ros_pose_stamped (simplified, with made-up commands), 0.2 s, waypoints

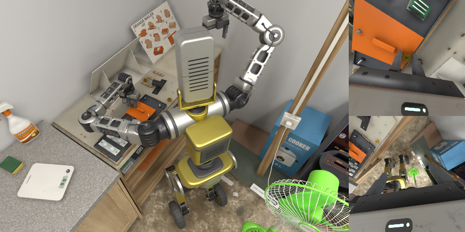R 316 -250 438, 0 0 -100, 0 -100 0, 110. L 434 205 75, 0 0 -100, 69 72 0, 25. Base. Camera -504 320 1088, 58 -23 -78, -43 -90 -6
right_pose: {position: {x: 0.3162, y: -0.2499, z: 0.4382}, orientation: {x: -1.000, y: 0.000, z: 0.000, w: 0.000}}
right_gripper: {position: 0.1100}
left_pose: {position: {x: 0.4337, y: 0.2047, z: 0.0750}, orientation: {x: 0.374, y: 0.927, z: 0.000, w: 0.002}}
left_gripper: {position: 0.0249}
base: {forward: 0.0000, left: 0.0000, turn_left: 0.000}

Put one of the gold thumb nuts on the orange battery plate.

right_pose: {position: {x: 0.3165, y: -0.2499, z: 0.4382}, orientation: {x: -1.000, y: 0.000, z: 0.000, w: 0.000}}
left_pose: {position: {x: 0.4337, y: 0.2047, z: 0.0730}, orientation: {x: 0.169, y: 0.986, z: 0.000, w: 0.002}}
left_gripper: {position: 0.0399}
